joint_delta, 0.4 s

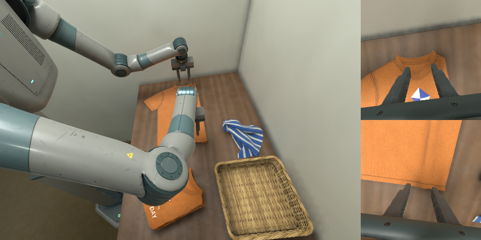R joints 55 24 -87 90 -123 79 -9, 547 -88 83, -1 0 -100, 98 -20 -1, 50. L joints 27 12 -11 78 4 -101 84, 634 335 84, 4 20 -98, 98 -20 -1, 50. Torso joints 925. Base. Camera 457 -519 764, 7 61 -79, 96 -27 -12

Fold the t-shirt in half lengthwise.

R474510484582460521575500 L422520519611506471502500 B500500500
